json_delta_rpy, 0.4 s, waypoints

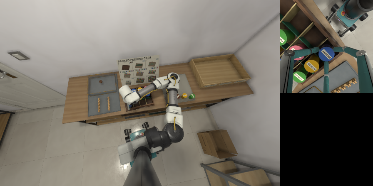R 390 -18 74, 0 0 -100, -21 98 0, 49, tips 0 -31 199, 27 16 199, -27 15 199. Base. Camera 99 -25 981, 37 -13 -92, -32 -95 0

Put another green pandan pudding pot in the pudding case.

{"arm": {"position": {"x": 27.4, "y": -140.9, "z": 29.6}, "rotation": {"roll": 0.0, "pitch": -0.1, "yaw": 0.5}, "grip": 0.34, "thumb": {"thumb_x": 0.0, "thumb_y": -4.6, "thumb_z": 0.0}, "index": {"index_x": 4.0, "index_y": 2.0, "index_z": 0.0}, "middle": {"middle_x": -4.6, "middle_y": 2.8, "middle_z": 0.0}}, "base": {"forward": 0.1, "left": -0.1, "turn_left": 0.0}}
